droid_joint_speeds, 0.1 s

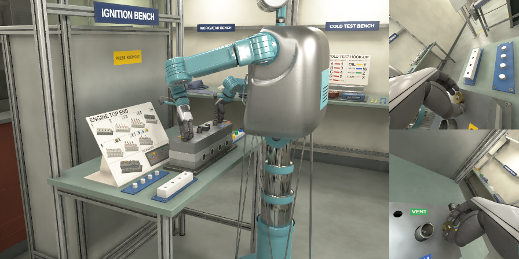R joints 39 35 -71 122 12 -115 112, 371 -191 152, 1 0 -100, 70 -71 0, 22, tips 19 28 124, 28 63 126, 6 68 126. L joints 77 23 -103 84 94 -103 -153, 372 182 151, 0 0 -100, 80 -60 0, 32, tips 16 -23 124, 24 -70 125, 6 -70 125. Torso joints 451. Base. Camera -384 1492 572, 46 -85 -25, -88 -47 0

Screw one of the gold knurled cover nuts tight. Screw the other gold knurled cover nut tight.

[0.00, 0.00, 0.00, -0.01, 0.00, 0.00, 0.00, 0.67, -0.010, -0.036, -0.001, -0.010, 0.072, 0.000, 0.000, 0.000, 0.000, 0.00, 0.00, 0.00, -0.01, 0.00, 0.00, -0.01, 0.67, 0.000, 0.000, 0.000, 0.000, 0.000, 0.000, 0.000, 0.000, 0.000, 0.000, 0.000, 0.000, 0.00]
